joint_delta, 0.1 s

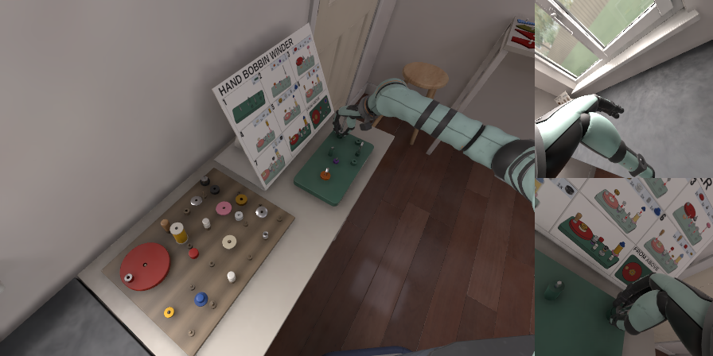R joints -37 40 52 91 69 -65 29, 108 -735 44, 0 0 -100, 57 -82 0, 10, tips 12 27 104, 21 48 105, 4 50 105. L joints 68 -15 26 106 42 -162 56, 537 159 318, 0 0 -100, -100 0 0, 81, tips 13 10 103, 18 -89 104, 3 -90 105. Torso joints 266. Base. Camera 402 -136 612, -7 -60 -79, -100 8 3

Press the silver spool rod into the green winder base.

R497500501505501497504503t500498500i500501500m500502500 B500500500
